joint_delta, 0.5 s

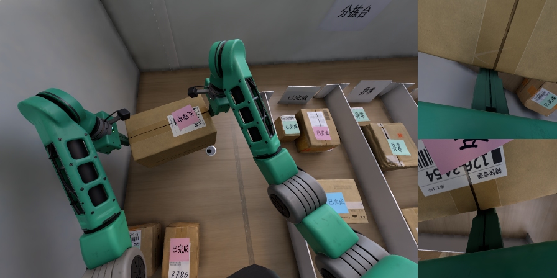R joints -4 1 66 50 126 153 38, 518 -151 315, 0 17 -98, 100 -5 -1, 0. L joints -4 6 62 48 126 153 32, 533 162 317, 0 -17 -99, -100 4 -1, 0. Torso joints 382. Base. Camera 250 -22 828, 33 -15 -93, -41 -91 0

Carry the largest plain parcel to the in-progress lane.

R498504495506520504504501 L494505492508522504510500 B506433438
